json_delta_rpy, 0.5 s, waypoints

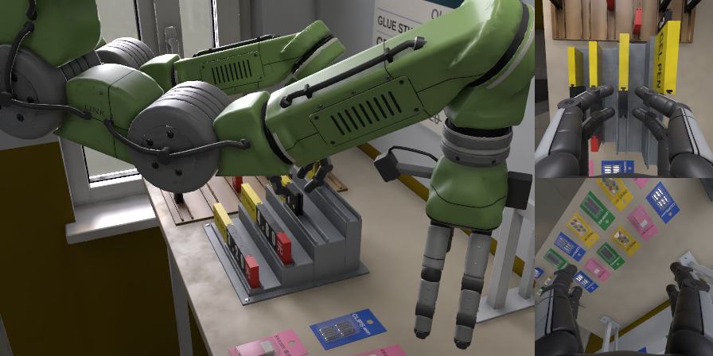R 337 -491 1051, 0 0 -100, 83 56 0, 126, tips 18 -74 147, 18 74 147, -18 74 147, -18 -74 147. L 427 -79 967, 7 28 -96, 97 -23 0, 29, tips 19 22 147, 18 -22 147, -18 -20 146, -18 21 147. Base. Camera -81 -791 1429, 48 75 -46, 84 -55 -2

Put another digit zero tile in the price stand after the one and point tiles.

{"right": {"position": {"x": -0.4, "y": 0.6, "z": 0.3}}, "left": {"position": {"x": 35.5, "y": 72.4, "z": 50.0}, "rotation": {"roll": 0.1, "pitch": 0.0, "yaw": 0.1}, "grip": 0.22, "index": {"index_x": 0.0, "index_y": -0.3, "index_z": -0.4}, "middle": {"middle_x": 0.0, "middle_y": -1.6, "middle_z": 0.4}, "ring": {"ring_x": 0.0, "ring_y": 1.3, "ring_z": 0.3}}, "base": {"forward": 0.2, "left": -0.1, "turn_left": 0.0}}
